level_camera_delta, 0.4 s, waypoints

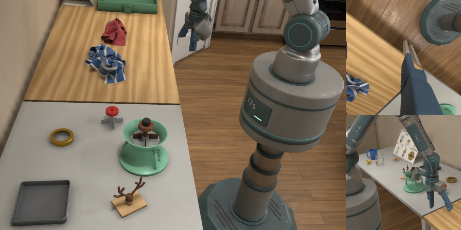R 158 731 1447, 0 100 0, 45 0 -89, 90. Base. Camera 920, 6 61 79, 100 -10 0

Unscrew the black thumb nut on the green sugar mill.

R499500498500500500500 B557554529
